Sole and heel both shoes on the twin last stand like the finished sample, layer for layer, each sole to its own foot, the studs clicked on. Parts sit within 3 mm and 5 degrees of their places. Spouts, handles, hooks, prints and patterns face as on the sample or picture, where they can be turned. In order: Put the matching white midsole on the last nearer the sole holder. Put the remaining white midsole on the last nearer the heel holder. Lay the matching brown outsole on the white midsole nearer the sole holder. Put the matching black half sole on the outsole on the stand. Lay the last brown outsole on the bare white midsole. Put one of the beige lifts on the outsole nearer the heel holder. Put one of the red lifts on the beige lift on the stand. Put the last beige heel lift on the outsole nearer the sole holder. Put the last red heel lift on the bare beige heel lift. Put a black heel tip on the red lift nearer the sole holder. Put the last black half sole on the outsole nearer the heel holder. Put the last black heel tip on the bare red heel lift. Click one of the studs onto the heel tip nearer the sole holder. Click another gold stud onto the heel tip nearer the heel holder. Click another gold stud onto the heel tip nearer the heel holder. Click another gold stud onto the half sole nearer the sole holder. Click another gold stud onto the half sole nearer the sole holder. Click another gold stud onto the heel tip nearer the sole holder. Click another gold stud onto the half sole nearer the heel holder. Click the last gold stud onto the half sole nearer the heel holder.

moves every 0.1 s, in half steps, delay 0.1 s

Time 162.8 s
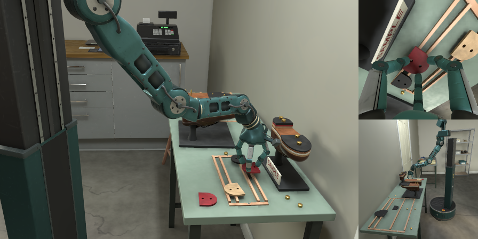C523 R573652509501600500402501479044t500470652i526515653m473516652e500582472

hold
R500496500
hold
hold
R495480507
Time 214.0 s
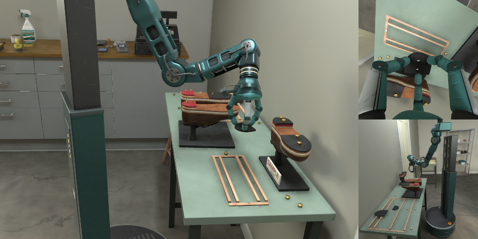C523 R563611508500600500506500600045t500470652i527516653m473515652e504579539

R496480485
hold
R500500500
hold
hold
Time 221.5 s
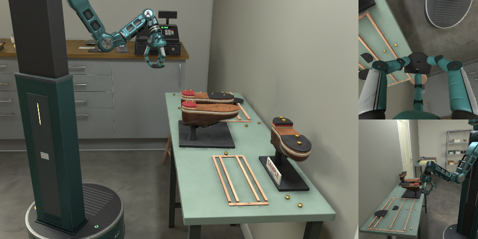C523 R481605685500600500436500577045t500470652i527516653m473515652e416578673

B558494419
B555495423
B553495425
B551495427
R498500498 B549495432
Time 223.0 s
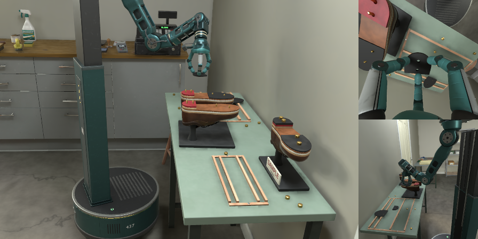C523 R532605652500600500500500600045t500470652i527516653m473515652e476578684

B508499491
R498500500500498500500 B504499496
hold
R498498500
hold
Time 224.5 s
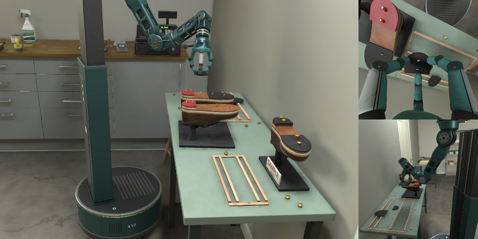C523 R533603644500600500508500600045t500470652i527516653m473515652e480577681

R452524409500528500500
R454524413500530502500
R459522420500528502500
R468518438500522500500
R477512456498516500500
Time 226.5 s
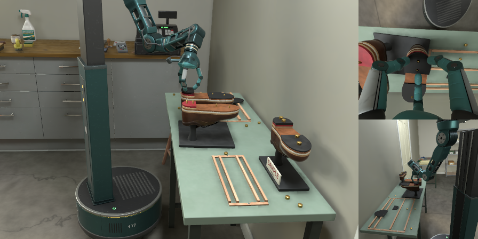C523 R518615616499600501538499592045t500470652i527516653m473515652e475576669

R500506502t500496500i501500499m499501499
Rt500491501i506504500m494504500
R500500500t500491501i507504500m493504501
Rt500492501m493504501
Rm497502500
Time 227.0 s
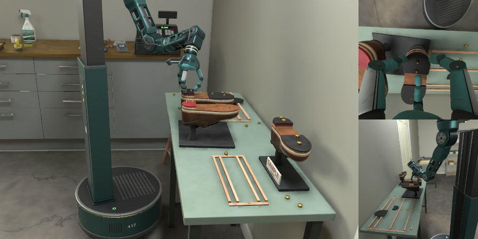C523 R518617616499600501538499592055t500464652i531518652m469518652e474576670

R500496500t500499500
R502478502t500501500
R507460507501500496500
R527454531502498488500
R547458559503498480500t500497500i503501500m498501500
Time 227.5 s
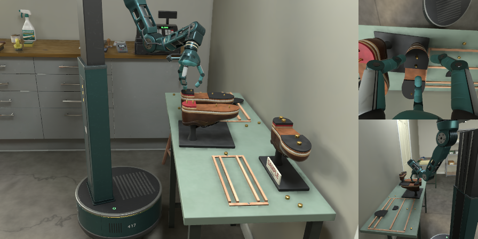C523 R519611617501600501538498592062t500461653i534519652m466520652e475576669

R562470577502500476500t500492500i507504500m493504500
R569484585502502474500t500486500i512507500m488507500
R571494587504502474500t500483500i515509500m485509500
R571500587504502474500t500482500i516509500m484509500
R569504587504502476500
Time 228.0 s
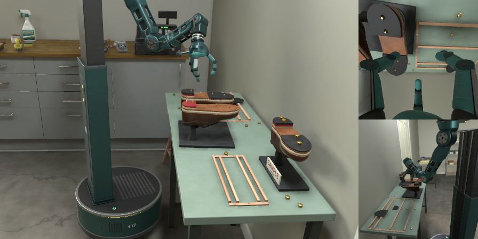C523 R537605638523597503537488592092t500445653i547527653m453527653e477577677

R569508587504502478500
R569510587504500478500
R568512589503500480500
R568512589503502482500
R568512589503502484500
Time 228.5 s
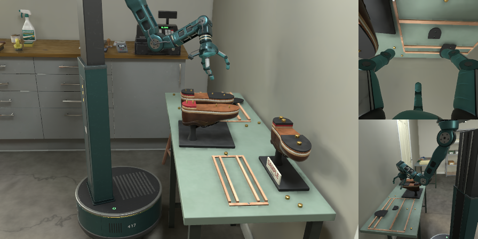C523 R556608661541591505535479591111t500436653i555532653m445532652e479578686

R567512586503500484500
R567514586502500486500
R568514589502500488500
R568514589502500490500
R566514588501500492500
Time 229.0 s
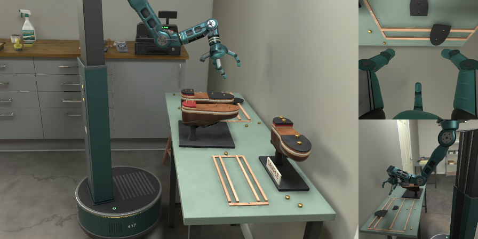C523 R574611684552585506533473591111t500436653i555532653m445532652e485575695

R566514588501500494500
R565512584501500494500
R562512579
R548510563500498498500
R531506544
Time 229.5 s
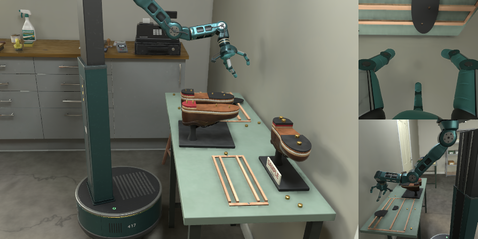C523 R591615706556583506532471590111t500436653i555532653m445532652e498565706

R514504523
R505500507
hold
hold
hold
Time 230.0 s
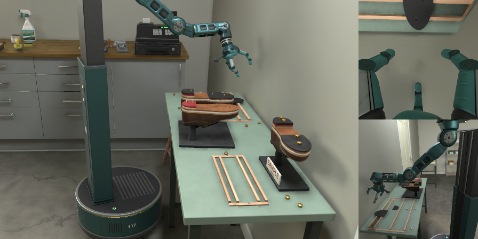C523 R594615711556583507531471591111t500436653i555532653m445532652e503559709

hold
R500504500
R498512500e498514500
R500526500e498530500
R500542500e498544500
R502550500e500546500
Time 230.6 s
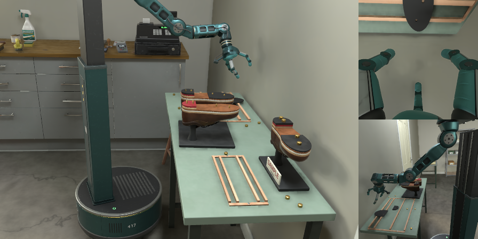C523 R594618710556583507531471591111t500436653i555532653m445532652e503562709

R500556500e500546500
R500552500e500544500
R500546500e500544500
R500540500e500544500
R500542500e500544500
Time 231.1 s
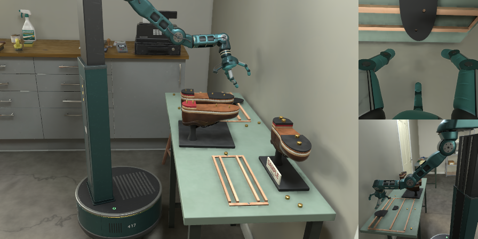C523 R594632710556583507531471591111t500436653i555532653m445532652e503574709

R500544500e500544500
R500542500e498544500
R500542500e498544500
R500542500e498544500
R500534500e498546500
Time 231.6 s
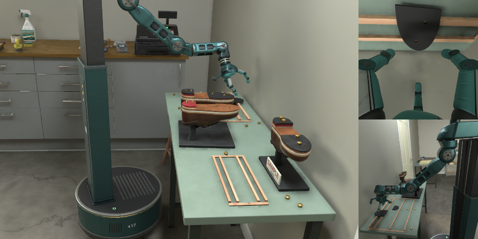C523 R594643710556583507531471591111t500436653i555532653m445532652e503586709

R500518500e498532500
hold
hold
hold
hold
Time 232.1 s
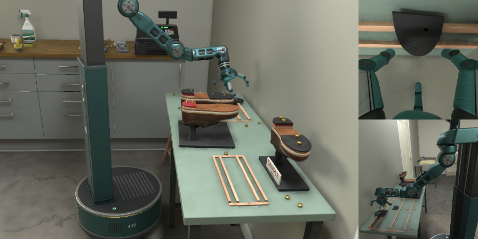C523 R594648710556583507531471591111t500436653i555532653m445532652e503592709

hold
R500514500
R500528502498500498500
R500538502
R498540502
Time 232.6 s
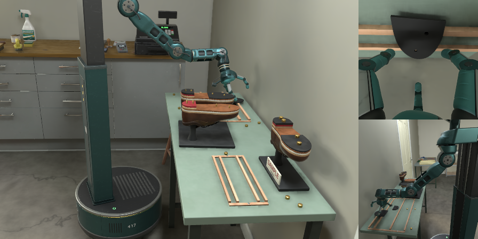C523 R594652711557582506531472591111t500436653i555532653m445532652e503592709

R500534500
R498526500
R498514500
hold
Rt500505500i497499500m503498500
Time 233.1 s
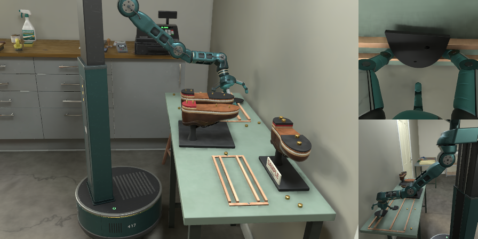C523 R594658711557582506531472591111t500436653i555532652m445532652e504591709

Rt500507500i496497500m505497500
hold
Ri495497500m505497500
Rt500497499i498499500m501499500
Rt500497500
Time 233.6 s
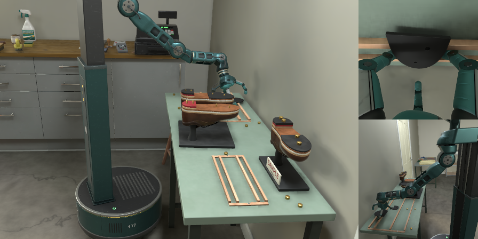C523 R594658711557582506531472591101t500441653i552530652m450529652e504591709

hold
Rt500501500i497498500m502499500
Rt500502500
hold
hold
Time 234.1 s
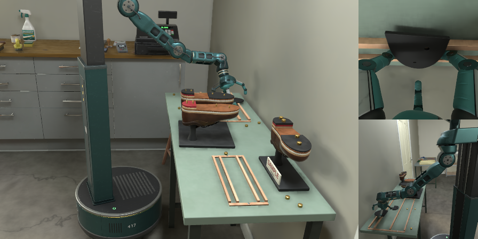C523 R594658711557582506531472591100t500439652i550529652m452528652e504591710

R502498500
R502496500
R502492500
R500488500
R498484500
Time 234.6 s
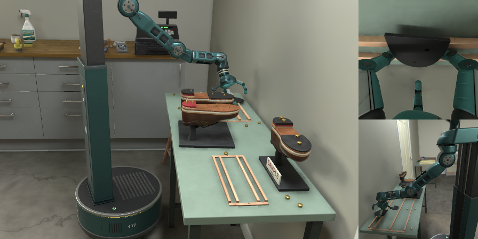C523 R594657711557582506531472591099t500440653i550529652m452528652e504591710

R498480500
R500476500
R500472500
R500472500
R500474500
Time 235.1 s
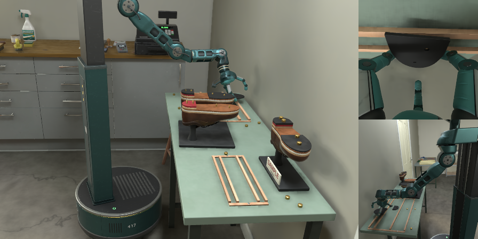C523 R594651711557582506531472591099t500440653i550529652m452528652e502592709

R500482500
hold
hold
hold
R499486494
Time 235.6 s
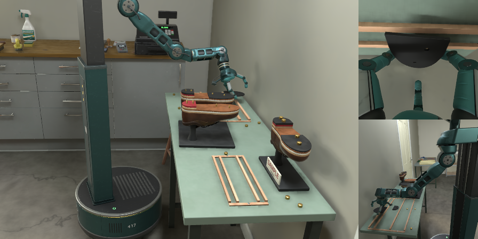C523 R594648711557582506531472591099t500440653i550529652m452528652e502593709

R497472483
R493460466
R489454447
R485446431
R483444418
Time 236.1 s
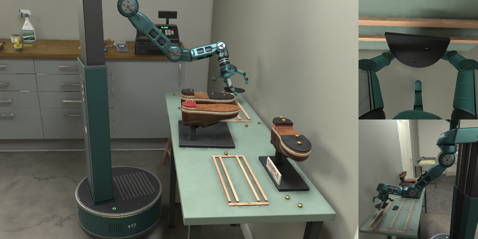C523 R592639702557582506531472591099t500440653i550529652m452528652e500595706

R480444412
R481446408
R479450407
R479450405
R479452405
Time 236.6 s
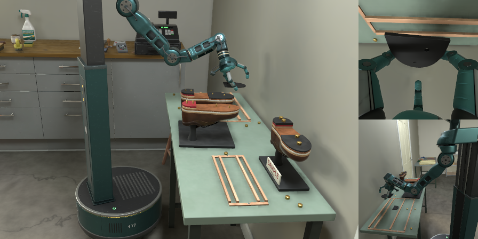C523 R587625678557582506531472591099t500440653i550529652m452528652e499598695

R480454403t500502500
R478458403500500502500i498498500
R476458401
R478460401
R476464401
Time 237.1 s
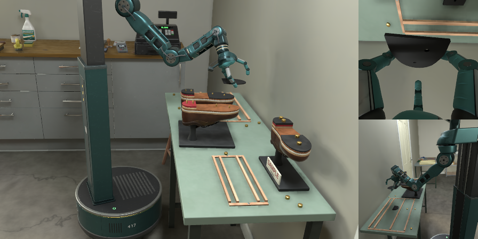C523 R581613653556583507531472591099t500440652i550529652m452528652e499595681

R476468401
R477470399
R475474398
R473480398
R473486396
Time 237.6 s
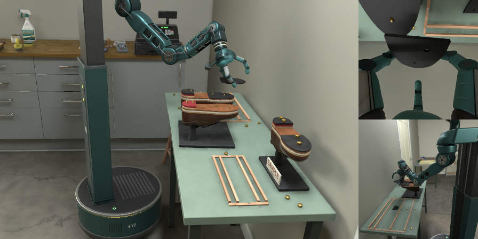C523 R575606626556583507531472591099t500440652i550529652m452528652e499590666

R473490396
R471500396
R471508396
R470520400
R473528408
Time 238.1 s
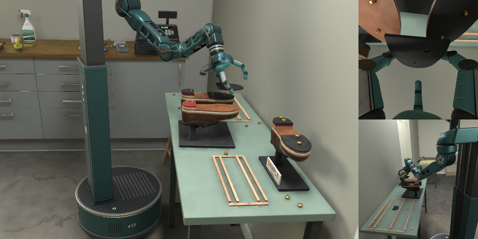C523 R567605598556583507531472591099t500440652i550529652m452528652e495582650

R475534421
R480534438
R485530457
R491522472i499498500
R496512485i499498500
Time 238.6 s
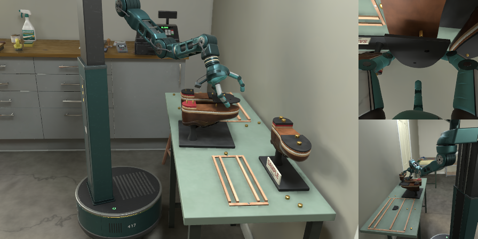C523 R562614581556583507531472591099t500440652i550529652m452528652e491576641

R499504496i499498500
Ri499498500
Ri499498500
R500502502i499498500
R500510500i499498500
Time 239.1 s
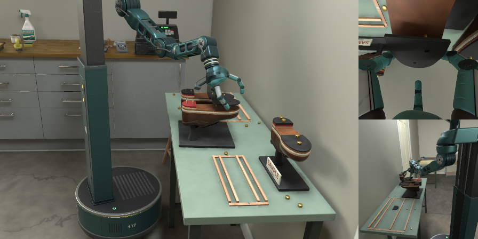C523 R561615580556583506531472591099t500440652i550529652m452528652e491576640

R498516500i499498500
R498518500i499498500
R500514500i499498500
R500512500i499498500
R500512500i499498500
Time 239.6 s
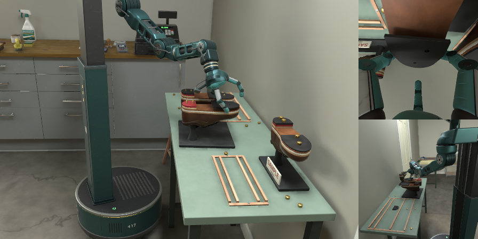C523 R561619580556583506531472591099t500440652i550529652m452528652e491577640

Ri499498500
R500506500i499498500
R500504500i498498500
hold
Rt500501500i498498500
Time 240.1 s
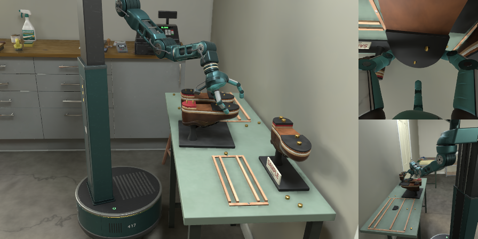C523 R561620580556583506531472591099t500440652i551529652m452528652e490577640

Ri499499500
Rt500499500i501500500
Rt500499500i501501500m499501500
Rt500498500i502501500m498501500
Rt500497500i502501500m497502500
Rt500495500i505503500m494504500
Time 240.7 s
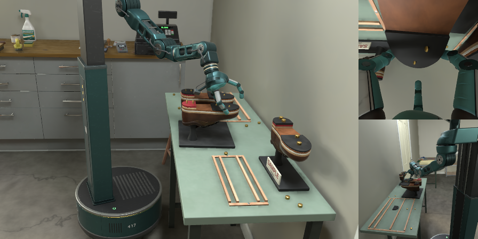C523 R561620580556583506531472591102t500438652i552530652m451528652e490577640

Rt500495500i506503500m492505500
Rt500498500
hold
hold
hold
hold
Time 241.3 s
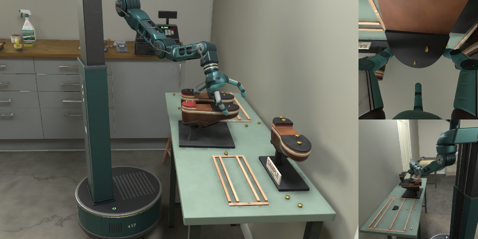C523 R561620580556583506531472591116t500434652i558533652m443533652e490577640

hold
R500498500
R500482502
R503464507500500502500
R513450531499498506500
R525446559498496512500t500506500i497498500m502499500
R535454583497494516500t500512500i492495500m507496500
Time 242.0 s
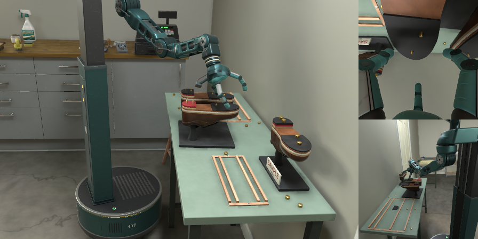C523 R563612584554584506531473591116t500434652i558533652m443533652e492576641

R537464593495494519500t500514500i488493501m511494500
R536474601494494521500t500508500i488493501m511494500
R534482601496494522500i489494500m511494500
R529492602497494520500t500502500i490494500m510494500
R525500604497494520500t500504500i490494500m510494500
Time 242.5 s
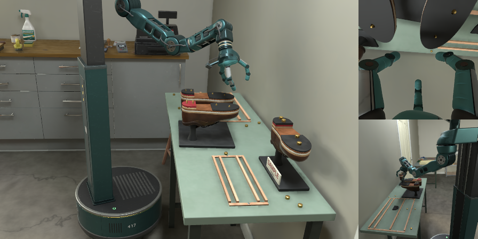C523 R572605609538592505531483594085t500447653i543525653m456525652e503575654

R521510605496496522500t500507500i496498500m504498500
R519516605498496522500t500511500i496497500m504498500
R515526604499496520500t500502500i497498500m503498500
R510534599497496520500t500505499i490494498m510494498
R502544596497496518500t500503500i499499500m502499500
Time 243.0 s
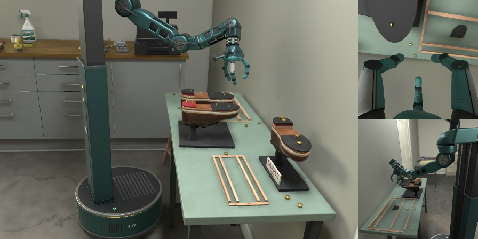C523 R576609636520598503529491595067t500456653i535520653m465520652e511575669

R497550593497496516500t500505499i497498499m503498499
R489558589500496514500t500510499i493496498m508495498
R486562585500498514500t500502500i502501500m498501500
R481568578498498512500m496502501
R477570575498498510500
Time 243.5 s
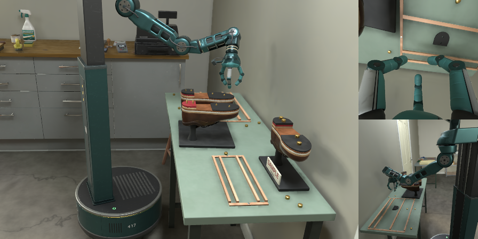C523 R574624660506600501528497596053t500464652i529517651m471517651e512581684

R474574571499500508500i503502501
R471578564499500506500
R468578557
R467574551502500502500
R473558540
